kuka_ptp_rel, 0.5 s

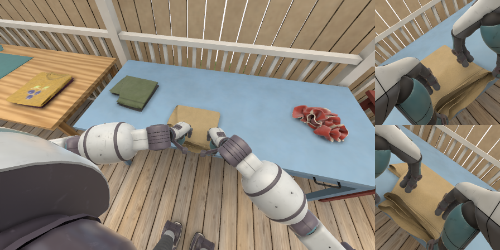R joints 33 31 -56 127 10 -78 46, 477 38 863, 2 9 -100, 93 36 5, 59, tips 21 18 153, 30 97 155, 6 97 154. L joints 22 56 -46 137 9 -71 66, 452 172 863, 5 -8 -100, -100 4 -5, 58, tips 21 -19 153, 30 -97 154, 6 -98 154. Torso joints 541. Base. Head 22 55. Camera 130 27 1508, 53 21 -82, 37 -93 0

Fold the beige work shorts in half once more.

R: PTP_REL {A1 -0.41, A2 0.10, A3 -0.19, A4 0.31, A5 -0.95, A6 0.29, A7 0.22}
R: GRIP(59.0)
L: PTP_REL {A1 -0.33, A2 -0.05, A3 -0.09, A4 0.03, A5 -0.68, A6 0.17, A7 0.17}
L: GRIP(58.5)
